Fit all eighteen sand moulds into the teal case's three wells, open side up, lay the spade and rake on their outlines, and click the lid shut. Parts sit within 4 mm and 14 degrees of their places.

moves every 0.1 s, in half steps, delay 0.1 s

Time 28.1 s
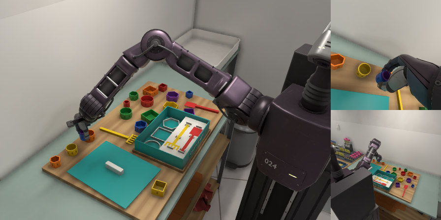C534 R429664450501600499439501579025t512520605i520558605m505559605r492535548l482534543e495577450

R451508470500478502500
R473508483498488502500
R488504493500494502500
hold
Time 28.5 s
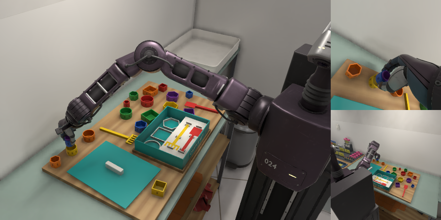C534 R419666445501600500429501570025t512520605i520558605m505559605r492535548l482534543e491584447

hold
hold
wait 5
R504498500
R504498502
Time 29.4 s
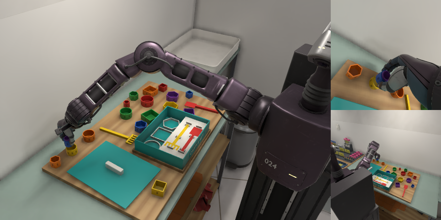C534 R419666445500600500429500570025t512520605i520558605m505559605r492535548l482534543e491584446

hold
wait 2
R502500500
R504504500
R506508502
